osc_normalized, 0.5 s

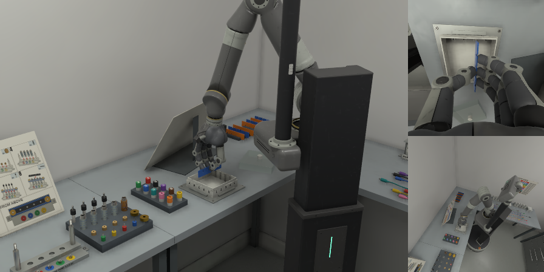R 247 306 92, 9 5 -99, 87 49 10, 0, tips 0 -11 175, 30 10 177, 0 10 177, -30 10 178. Camera -1583 871 976, 89 -26 -37, -28 -96 1

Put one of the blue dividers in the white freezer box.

[-0.002, 0.011, -0.072, 0.000, -0.001, 0.013, 1.00, 0.000, 0.000, 0.000, 0.000, 0.000, 0.000, 0.000, 0.000, 0.000, 0.000, 0.000, 0.000]
